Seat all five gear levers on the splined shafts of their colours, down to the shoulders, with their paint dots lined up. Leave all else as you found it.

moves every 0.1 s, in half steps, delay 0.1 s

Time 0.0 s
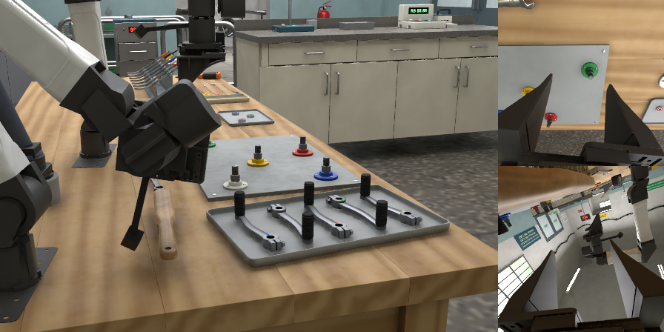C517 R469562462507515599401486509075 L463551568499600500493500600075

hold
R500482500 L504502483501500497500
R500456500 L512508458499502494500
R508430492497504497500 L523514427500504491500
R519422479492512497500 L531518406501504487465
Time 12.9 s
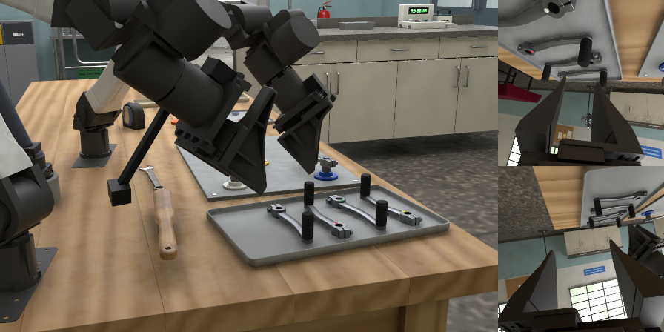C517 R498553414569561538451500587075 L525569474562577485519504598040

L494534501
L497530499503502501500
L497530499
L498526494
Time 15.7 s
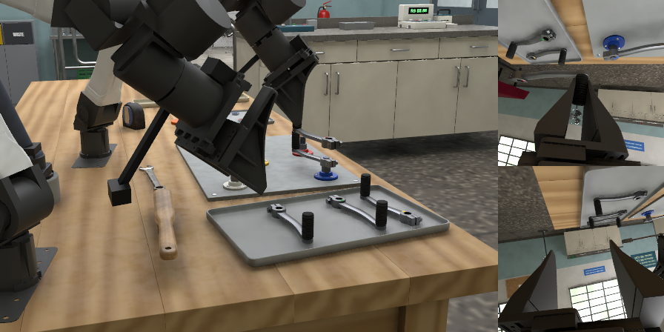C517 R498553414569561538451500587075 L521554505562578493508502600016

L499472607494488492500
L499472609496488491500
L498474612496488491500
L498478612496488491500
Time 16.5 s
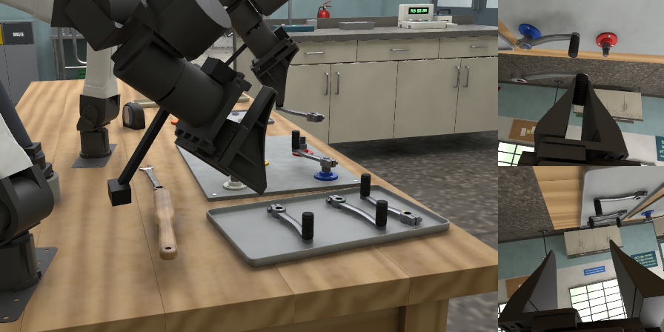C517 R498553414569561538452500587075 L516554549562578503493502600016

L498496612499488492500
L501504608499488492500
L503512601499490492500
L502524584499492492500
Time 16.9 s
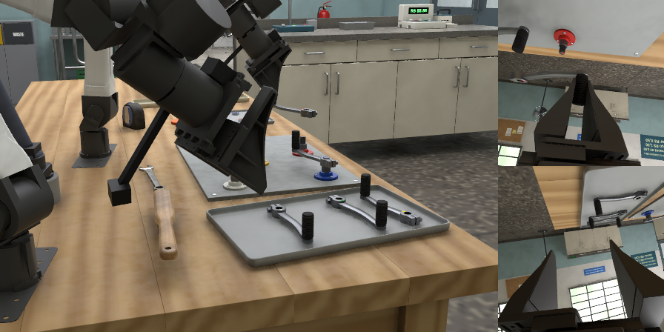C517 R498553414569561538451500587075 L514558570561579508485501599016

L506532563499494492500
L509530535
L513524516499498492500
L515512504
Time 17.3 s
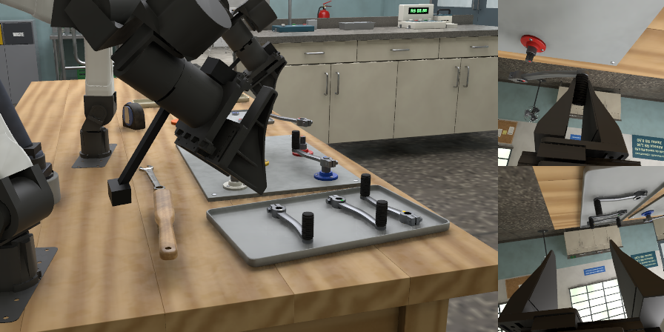C517 R498553414569561538452500587075 L512566578561579510482501598016

hold
hold
hold
L513498499497498493500
L514506498
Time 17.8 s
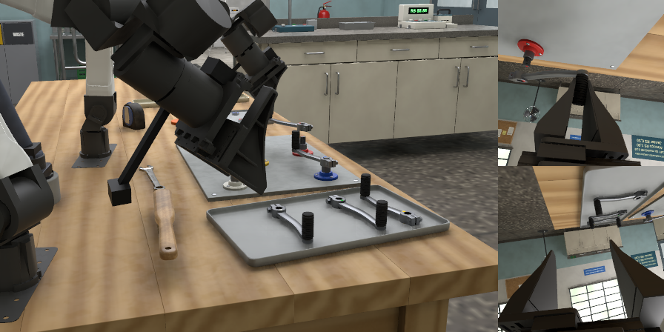C517 R498553414569561538452500587075 L513567578561579510482501598016

L515508500497498493500
L516504502
L515500500
L514500498
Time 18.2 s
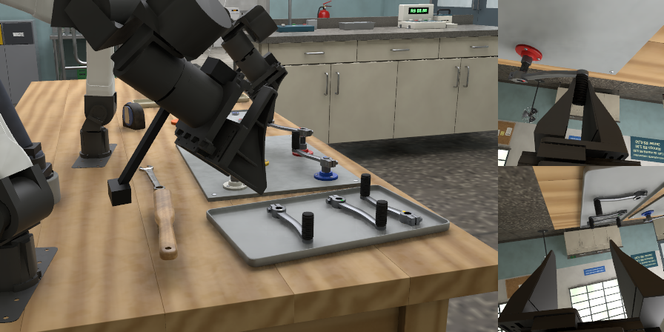C517 R498553414569561538452500587075 L513571578561579510481502598016

L506504498498500496500
L496508502501500502500
L494510502
hold
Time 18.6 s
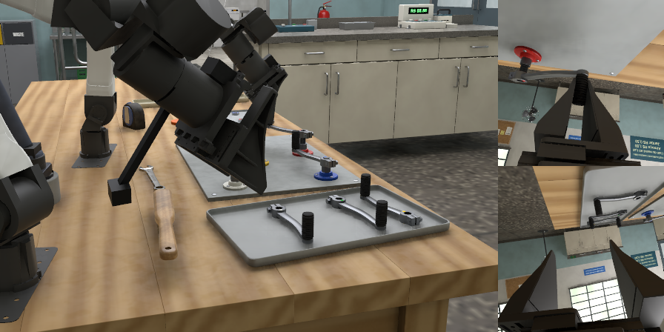C517 R498553414569561538452500587075 L513571579561579511481501598016

L496508500499500503500
hold
hold
L483520501502502510500
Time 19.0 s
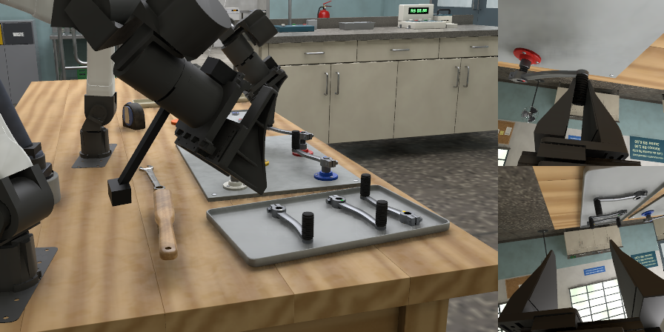C517 R498553414569561538452500587075 L513572579561579510481502598016

L468538503505502517500
L450554506507502525500
L434568509510500533500
L428568509510500537500
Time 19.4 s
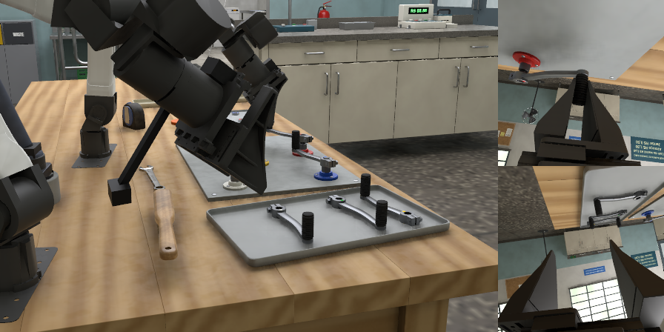C517 R498553414569561538452500587075 L512574578560579511482500598016

L426566510509500540500
hold
L426566510507500536500
hold
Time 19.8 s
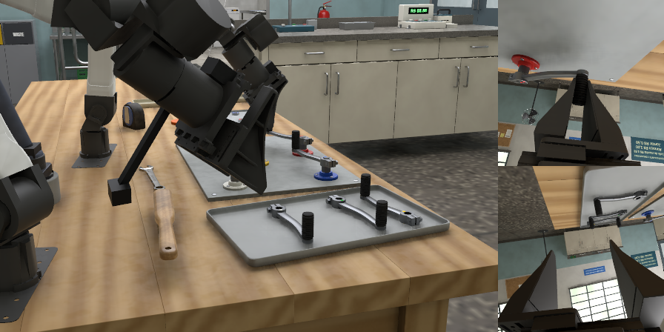C517 R498553414569561538452500587075 L512575579560579511481500598016

hold
hold
R521504513498498501500 L444544507505500526500
R541510530499494503500 L461528506503500518500
R564516546497490503500 L478512501502500510500
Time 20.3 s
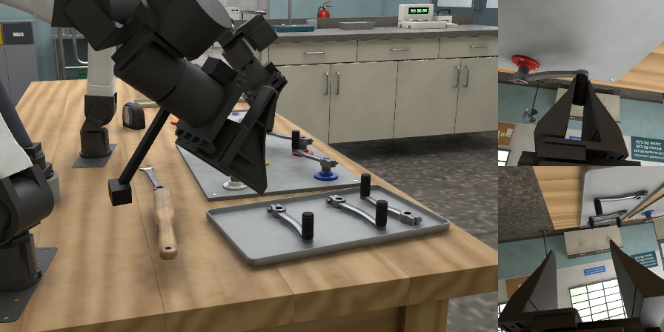C517 R500554416569562538451500587075 L512575579560579511481500598016

R577516556497488503465 L493500499501500502524
R586518563497486503500 L497498503500500500500
R589520564497486503500 L497494503
R590522566495486504500 L498472501
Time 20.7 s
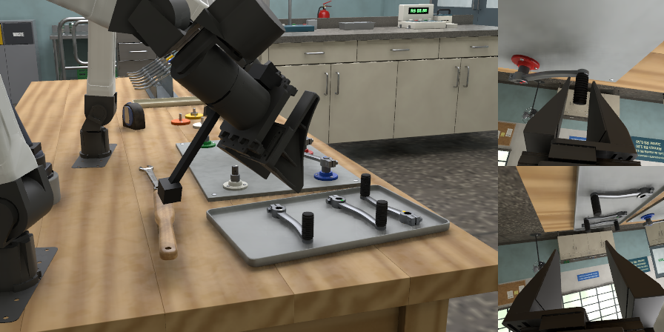C517 R514557426564564543444500583042 L513575578561579511482501598040

R590524568495486504500 L496444502501498497500
R588526567496484506500 L477424508502496490500
R585526566496484506500 L450424515503494486500
R587526565494486507500 L420436517504494479500
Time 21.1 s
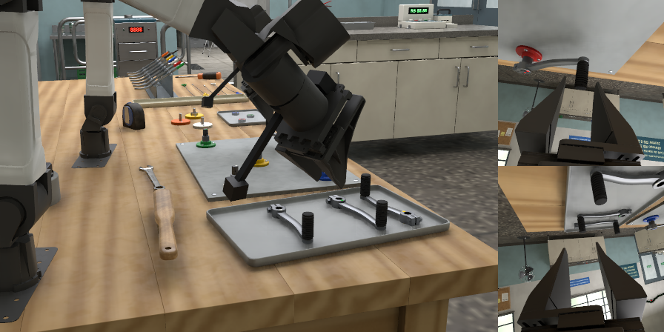C517 R531561438558567547436501577040 L510566579562578512480501598040

R582526563493486505500 L399456520505492476500
R570524555495488504500 L388478518503490477500
R557524547495488504500 L390486517503490477500
R540522533497492503500 L402490516505492481500
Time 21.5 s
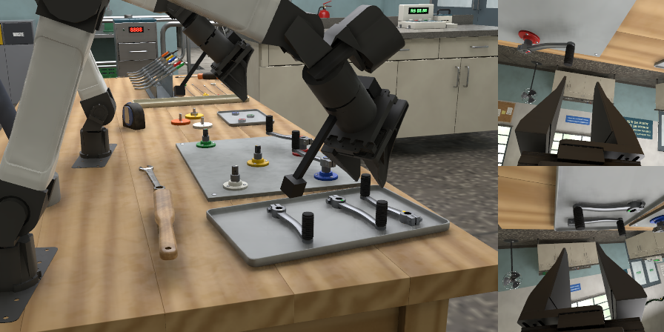C517 R545565449553569550430502571040 L492557582573566517475502597040

R527520521 L417492514504494483500
R510514509 L439496509503496488500
R504510505498498501500 L453498507501496493500
L473500503501498497500
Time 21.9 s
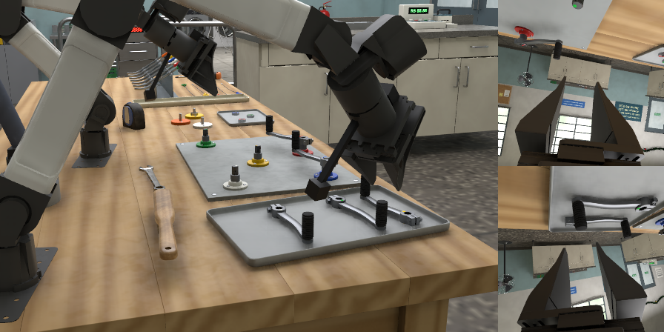C517 R550568453551570551428502569040 L478555585579557522472502596040

hold
hold
hold
R500518504499500503500
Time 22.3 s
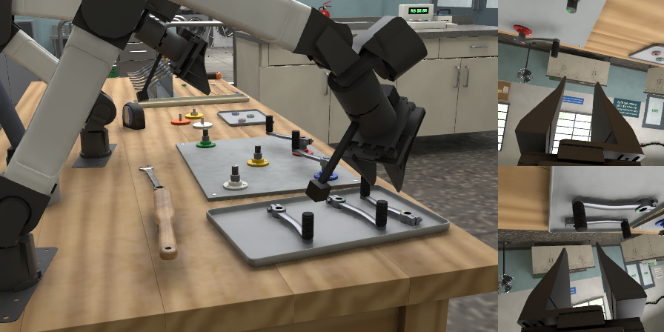C517 R550568453550570551428502569040 L476554585579556523471502596040

R496530506
R496538506502500504500
R495536504
R496534506
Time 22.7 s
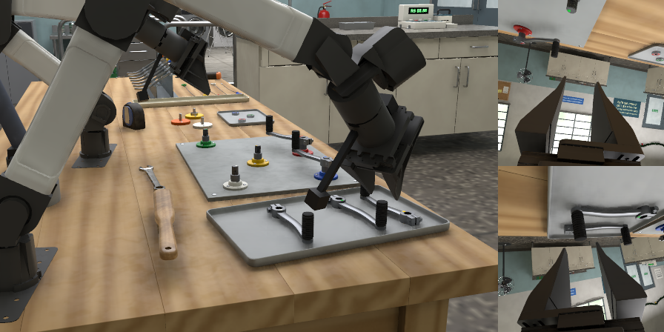C517 R550573454550570551428501569040 L476554585580556523471502596040

R496532502
R498530501
R499528503
R499526503
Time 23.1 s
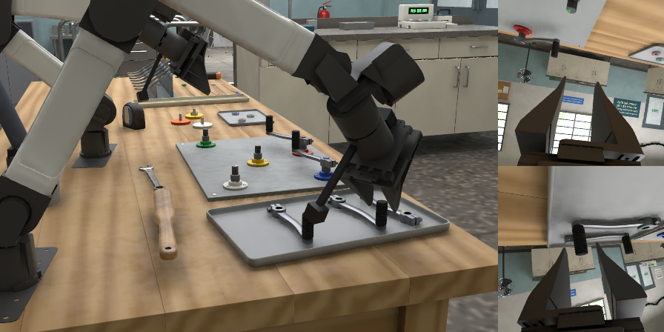C517 R549577454550570551428501569040 L476554585579556523471502596040

R500526500
R498524501
R497520503
hold
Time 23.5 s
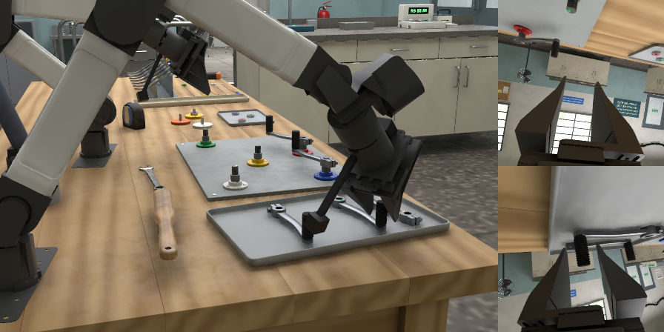C517 R550580454550570551428501569040 L476554585579556523471502596040

hold
R499508503
hold
R498508501501502502460
R498506501
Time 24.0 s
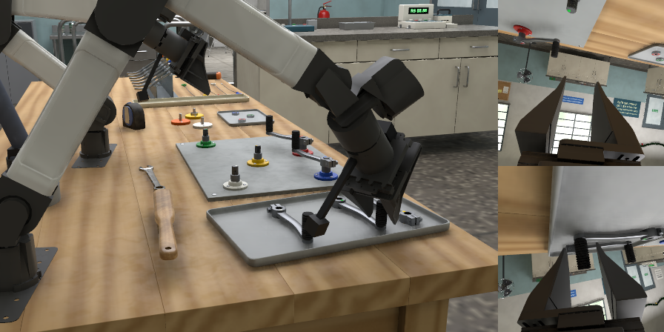C517 R550581454550570551428501569040 L476554585579556523471502596040

hold
hold
R499500503500500500500
R501466506501498497500
R500430515502498495500
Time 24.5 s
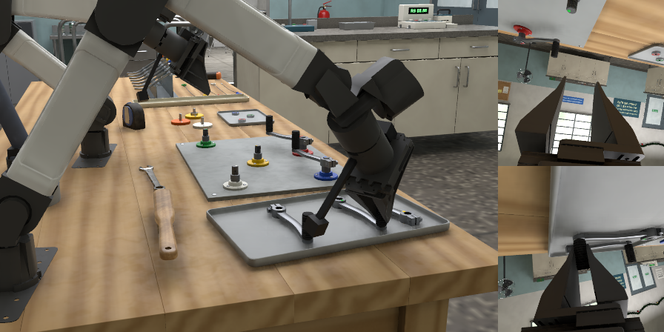C517 R549580454550570551428500569016 L476554585579556523471502596040

R489404540504498494500
R479396568505496491500
R468408592507494491500
R458428605507494491500
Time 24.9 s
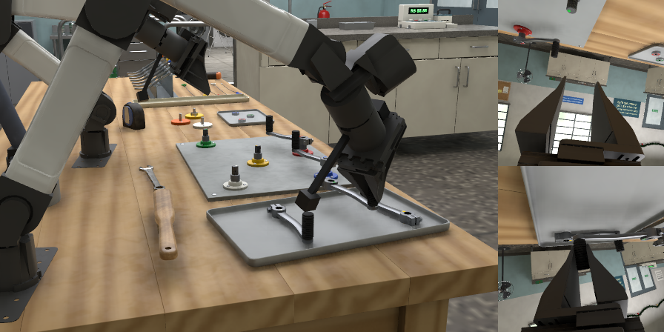C517 R545570461548571551427500568016 L476554585580556523471502596040

R452446610508494492500
R446462611507492495500
R446470611507492495500
R446474611507494495500
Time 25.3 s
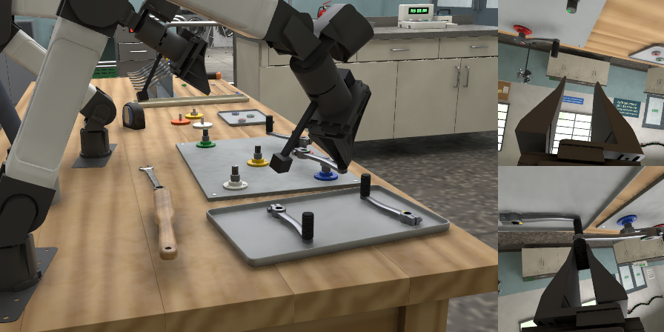C517 R535564481546570554424500565016 L476554585579556523471502596040

R448478612508494494500
R450482615508494494500
R449480618508492494500
R449482618507492497500
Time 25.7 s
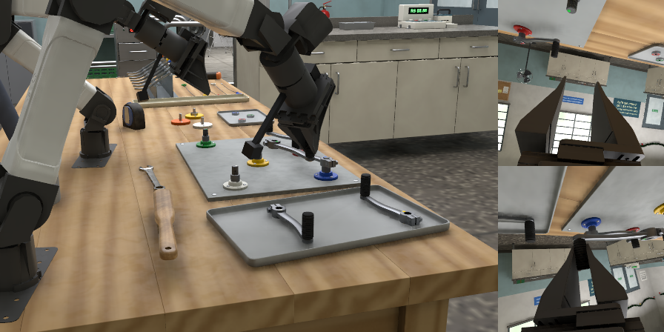C517 R523564500544570557422499562016 L476554585579556523471502596040

R447482619507494497500
R447482619507494497500
R442480619507494497500
R443478621510492498500
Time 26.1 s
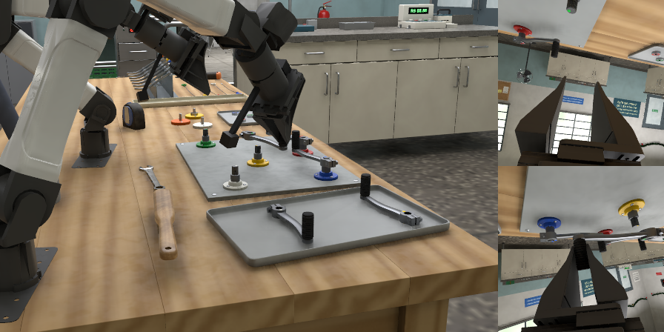C517 R512564520542570558419499559016 L476554585579556523471502596040

R444476618510492498500
R444478618510494498500
R446478617510494498500
R446480613510494498500
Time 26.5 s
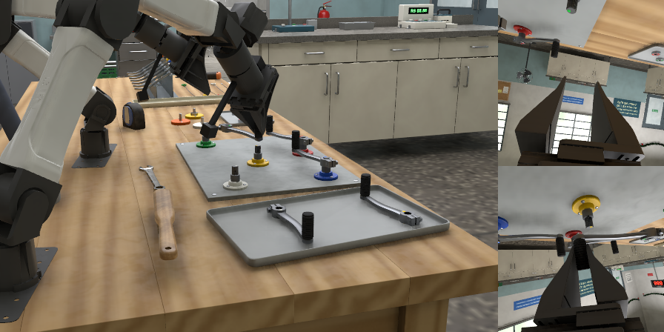C517 R501564539539569561417498555016 L476554585579556523471502596040

R451478602508494499500
R459480586508496499500
R470482566508496499500
R481486547
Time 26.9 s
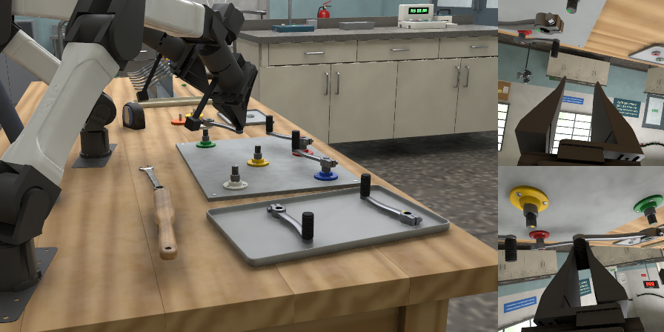C517 R492564555537569563415498552016 L476554585579556523471502596040

R492484532
hold
hold
hold
